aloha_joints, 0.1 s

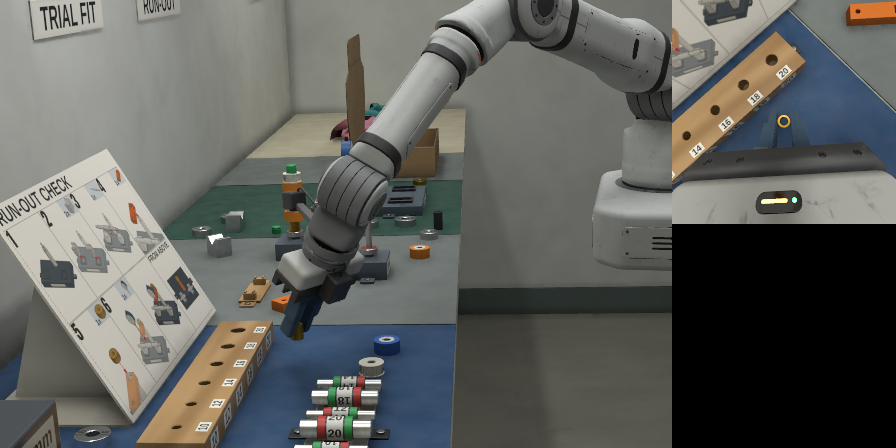R joints -57 63 66 -39 54 -70, 535 520 57, 45 -23 -86, -48 -88 -1, 17. Torso joints 515. Camera 87 1788 514, 28 -93 -23, -96 -28 -5
[-0.991, 1.095, 1.160, -0.673, 0.944, -1.229, 0.15, 0.515]

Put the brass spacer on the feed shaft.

[-0.940, 0.979, 1.337, -0.678, 0.928, -1.143, 0.00, 0.515]
